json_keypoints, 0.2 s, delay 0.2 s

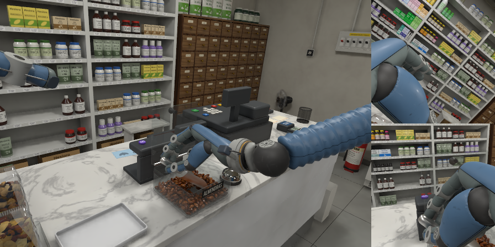R 808 -300 146, 60 40 -69, 79 -46 41, 14, tips 27 55 198, 41 97 200, 11 93 199, -19 69 90. L 714 102 480, 45 -86 -25, -89 -41 -20, 154, tips 26 17 196, 37 -167 199, 7 -168 200, -22 -169 194. Camera 282 133 523, 69 -63 -34, -66 -75 7
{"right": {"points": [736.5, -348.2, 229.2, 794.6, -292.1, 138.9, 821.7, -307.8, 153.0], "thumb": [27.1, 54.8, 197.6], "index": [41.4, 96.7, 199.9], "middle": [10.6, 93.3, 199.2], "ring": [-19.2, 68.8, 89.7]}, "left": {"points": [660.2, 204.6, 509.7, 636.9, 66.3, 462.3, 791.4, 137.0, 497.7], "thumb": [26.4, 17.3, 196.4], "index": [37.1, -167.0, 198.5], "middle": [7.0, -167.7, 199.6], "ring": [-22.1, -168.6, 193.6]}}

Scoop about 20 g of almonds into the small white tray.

{"right": {"points": [732.2, -369.7, 261.5, 800.1, -297.2, 193.4, 815.4, -308.4, 199.7], "thumb": [29.9, 80.6, 189.3], "index": [39.5, 81.4, 194.8], "middle": [10.1, 81.8, 193.2], "ring": [-19.2, 68.8, 89.6]}, "left": {"points": [660.3, 202.5, 509.7, 637.1, 64.2, 462.3, 791.5, 135.0, 497.8]}}
